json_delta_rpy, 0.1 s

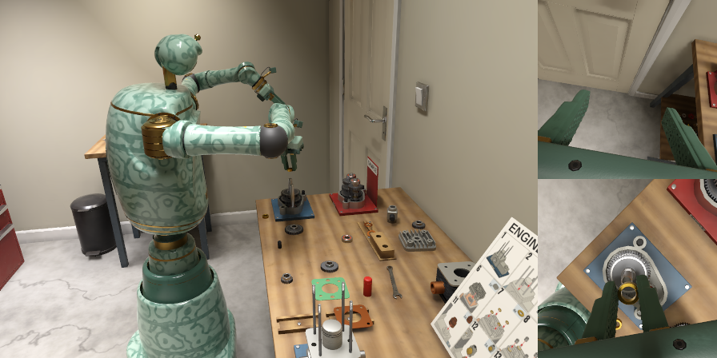R 464 19 165, 14 23 -96, 86 -50 0, 22. L 483 414 306, 70 -2 -72, -4 -100 -1, 79. Base. Camera 316 -1413 691, 4 93 -37, 100 -7 -6

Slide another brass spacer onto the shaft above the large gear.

{"right": {"position": {"x": 0.7, "y": 2.4, "z": -8.7}, "rotation": {"roll": -0.3, "pitch": -0.4, "yaw": 0.5}, "grip": 0.00}}
